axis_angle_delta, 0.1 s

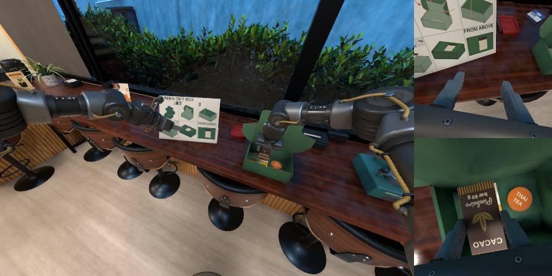R 661 -312 124, 31 -15 -94, -42 -91 0, 54. L 701 155 255, 55 -50 -67, -67 -74 0, 59. Base. Head 0 40. Camera 135 0 653, 77 0 -64, 0 -100 0

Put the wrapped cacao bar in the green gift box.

right position: 0.5 -0.1 -2.8; rotation: 0.69 0.01 0.72 0.3; gripper: 5.2
left position: 0.0 0.0 0.0
